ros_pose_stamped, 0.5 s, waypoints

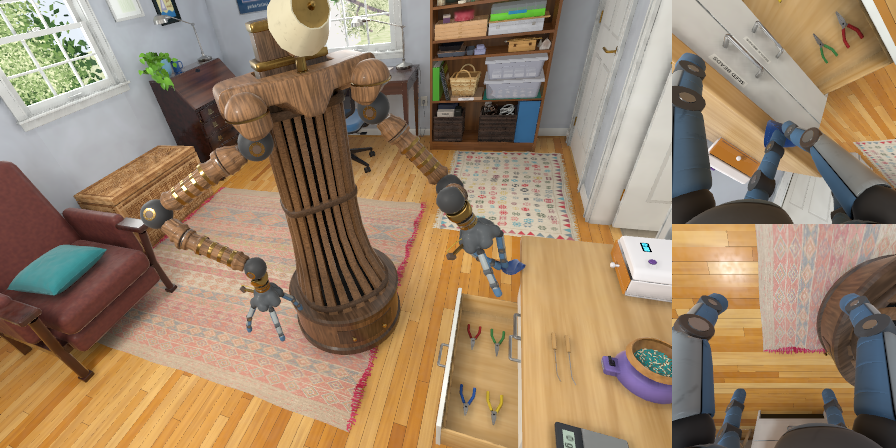R 291 -400 517, 0 0 -100, 0 100 0, 195, tips 0 -110 179, 109 0 179, 0 109 179, -109 0 179. L 718 324 792, 39 41 -82, -58 -58 -57, 0, tips 0 9 182, 133 0 168, 0 -8 183, -132 0 168. Camera 1330 -374 1632, -78 23 -58, 39 91 -16
right_pose: {position: {x: 0.2905, y: -0.3996, z: 0.5166}, orientation: {x: 0.000, y: -1.000, z: 0.001, w: 0.001}}
right_gripper: {position: 0.1954}
right_thumb: {thumb_x: 0.0000, thumb_y: -0.1096, thumb_z: 0.1789}
right_index: {index_x: 0.1094, index_y: 0.0000, index_z: 0.1790}
right_middle: {middle_x: 0.0000, middle_y: 0.1094, middle_z: 0.1790}
right_ring: {ring_x: -0.1094, ring_y: 0.0000, ring_z: 0.1790}
left_pose: {position: {x: 0.7180, y: 0.3245, z: 0.7915}, orientation: {x: -0.883, y: 0.362, z: -0.109, w: 0.278}}
left_gripper: {position: 0.0000}
left_thumb: {thumb_x: 0.0000, thumb_y: 0.0094, thumb_z: 0.1825}
left_index: {index_x: 0.1326, index_y: 0.0000, index_z: 0.1680}
left_middle: {middle_x: 0.0001, middle_y: -0.0084, middle_z: 0.1831}
left_ring: {ring_x: -0.1324, ring_y: 0.0000, ring_z: 0.1675}

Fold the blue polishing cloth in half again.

right_pose: {position: {x: 0.2906, y: -0.3995, z: 0.5167}, orientation: {x: 0.000, y: -1.000, z: 0.000, w: 0.001}}
left_pose: {position: {x: 0.7741, y: 0.2606, z: 0.7183}, orientation: {x: -0.900, y: 0.367, z: -0.088, w: 0.216}}
left_thumb: {thumb_x: 0.0000, thumb_y: -0.0105, thumb_z: 0.1714}
left_index: {index_x: 0.1187, index_y: 0.0000, index_z: 0.1759}
left_middle: {middle_x: 0.0001, middle_y: 0.0178, middle_z: 0.1684}
left_ring: {ring_x: -0.1183, ring_y: 0.0000, ring_z: 0.1758}
